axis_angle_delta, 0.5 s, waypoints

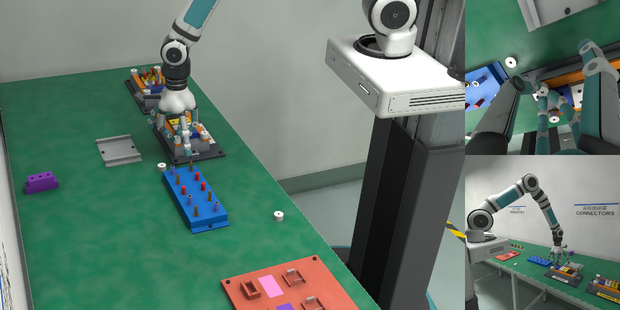R 561 -142 68, 0 0 -100, -91 -41 0, 17, tips 0 -17 146, 89 -29 145, 10 13 146, -9 13 146, -89 -29 145. Base. Camera 797 1233 884, -23 -81 -53, -97 26 3

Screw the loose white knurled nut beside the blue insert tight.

position: 0.0 0.0 0.1; rotation: 0.00 0.00 -1.00 27.4; gripper: 0.2; thumb: 0.0 0.9 -0.5; index: 0.0 0.0 0.0; middle: -0.6 -0.6 -0.4; ring: 0.3 -0.8 -0.4; little: 0.0 0.0 0.0
base: 0.0 0.0 0.0
